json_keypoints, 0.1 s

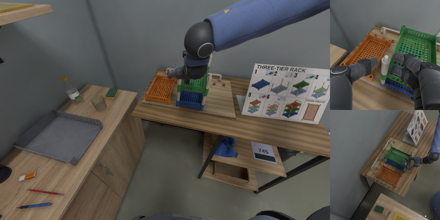R 754 -118 244, 80 4 -60, 6 -100 1, 30, tips 0 -27 176, 15 25 178, -15 26 178. Base. Camera 136 -9 628, 69 -3 -72, -5 -100 0
{"arm": {"points": [657.5, -123.3, 315.6, 752.2, -93.3, 243.9, 755.2, -143.0, 244.3], "thumb": [0.0, -26.9, 176.1], "index": [15.2, 25.3, 177.8], "middle": [-15.2, 25.6, 177.7]}, "base": [0.0, 0.0, 0.000]}

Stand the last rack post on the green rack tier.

{"arm": {"points": [657.3, -123.4, 320.4, 752.0, -93.2, 248.6, 754.9, -143.4, 249.0], "thumb": [0.0, -27.1, 176.1], "index": [15.2, 25.7, 177.8], "middle": [-15.2, 25.8, 177.7]}}
